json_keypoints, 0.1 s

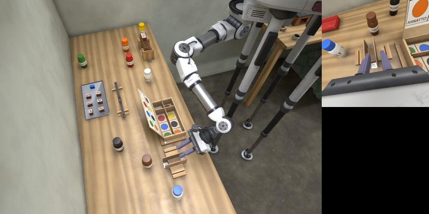R 372 634 872, 66 42 -62, 54 -84 0, 28. Base. Camera 356 1015 1755, 15 -55 -82, -96 -26 0
{"arm": {"points": [293.2, 583.2, 946.5, 359.3, 654.2, 871.9, 385.4, 613.7, 871.9]}, "base": [0.0, 0.0, 0.000]}

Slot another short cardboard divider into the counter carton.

{"arm": {"points": [300.6, 588.0, 936.6, 373.7, 647.4, 861.6, 384.6, 630.4, 861.5]}}
